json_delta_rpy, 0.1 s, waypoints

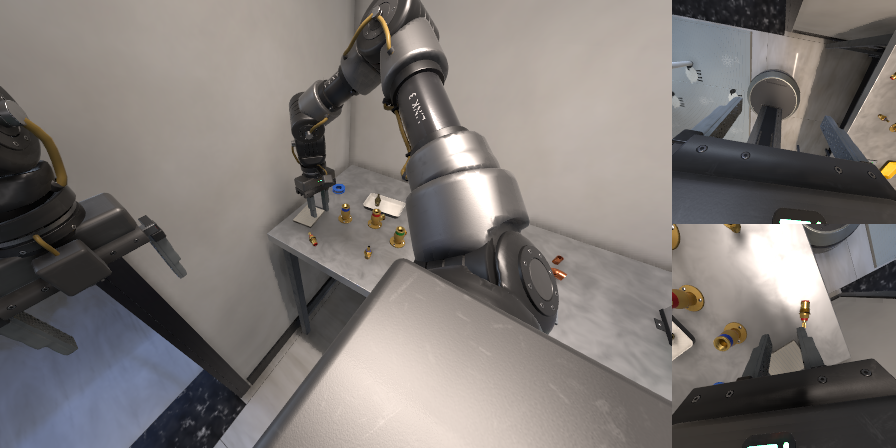R 486 -472 103, -14 5 -99, 18 98 3, 36. L 386 -22 316, 0 0 -100, 0 -100 0, 110. Camera 101 -65 579, 45 -57 -69, -79 -62 0

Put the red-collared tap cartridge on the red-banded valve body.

{"right": {"position": {"x": 6.4, "y": 27.3, "z": -9.5}, "rotation": {"roll": -0.5, "pitch": 1.0, "yaw": -8.7}}, "left": {"position": {"x": 0.1, "y": 0.0, "z": 0.0}}}
